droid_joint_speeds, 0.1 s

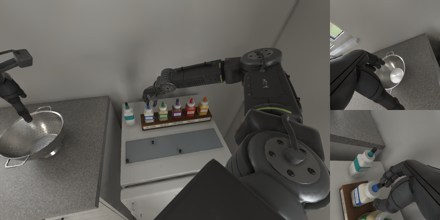R joints 90 69 -113 100 62 -34 39, 545 -346 183, 1 0 -100, 99 15 1, 31, tips 13 17 104, 20 61 105, 6 61 105, -9 34 55, -18 33 50. L joints 135 23 -116 106 -89 66 -98, 509 34 448, 0 0 -100, -100 0 0, 81, tips 13 10 103, 18 -89 104, 3 -90 105, -11 -90 102, -24 -88 86. Torso joints 871. Base. Head -42 47. Camera 110 -51 691, 51 -45 -73, -67 -75 0

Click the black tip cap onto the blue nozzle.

[0.01, 0.03, 0.03, 0.07, -0.05, -0.05, 0.05, 0.58, 0.000, 0.000, 0.000, -0.001, 0.010, 0.015, 0.000, 0.000, 0.000, 0.000, 0.000, 0.000, 0.000, 0.000, 0.000, 0.03, 0.04, 0.00, 0.06, -0.01, 0.00, 0.02, 0.00, 0.000, 0.000, 0.000, 0.000, 0.000, 0.000, 0.000, 0.000, 0.000, 0.000, 0.000, 0.000, 0.000, 0.000, 0.000, 0.001, 0.000, 0.000, 0.00, 0.00, 0.00]
